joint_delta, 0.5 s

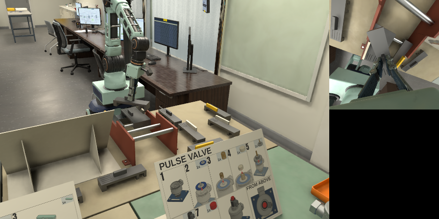R joints -1 2 3 126 -8 62 -34, 329 -17 1039, -16 -13 -98, 67 -74 -1, 12. Torso joints 365. Base. Camera 1519 -496 1557, -79 45 -42, 49 87 2

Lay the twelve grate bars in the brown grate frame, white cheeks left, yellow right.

R541510456493522509613488 B500500500
